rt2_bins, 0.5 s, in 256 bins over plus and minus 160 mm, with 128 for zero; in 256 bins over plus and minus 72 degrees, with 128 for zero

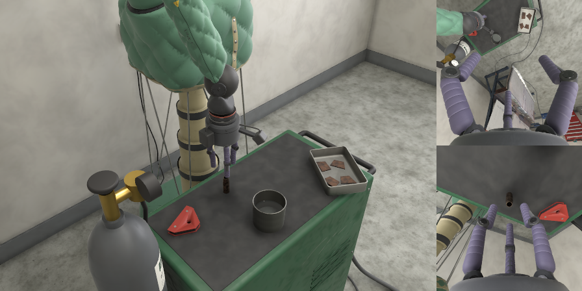R 438 -232 836, 0 1 -100, 87 -50 -1, 47. L 564 -90 1343, 0 0 -100, 0 100 0, 102. Camera 1037 -742 1510, -61 50 -61, 66 75 -4

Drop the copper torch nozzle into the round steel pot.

0 129 128 93 127 128 128 138 128 128 128 128 128 128 0
